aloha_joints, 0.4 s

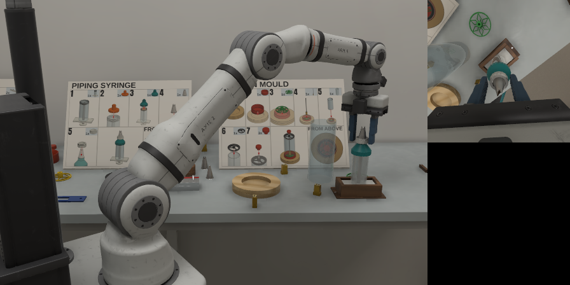R joints -2 44 56 0 79 163, 739 21 1024, 1 0 -100, 32 -95 1, 42. Torso joints 448. Base. Camera -260 -798 1405, 51 80 -30, 84 -54 -1
[-0.032, 0.774, 0.981, -0.004, 1.381, 2.845, 0.38, 0.448, 0.000, 0.000, 0.000]

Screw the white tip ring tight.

[-0.030, 0.774, 0.982, 0.001, 1.380, 1.985, 0.38, 0.448, 0.000, 0.000, 0.000]
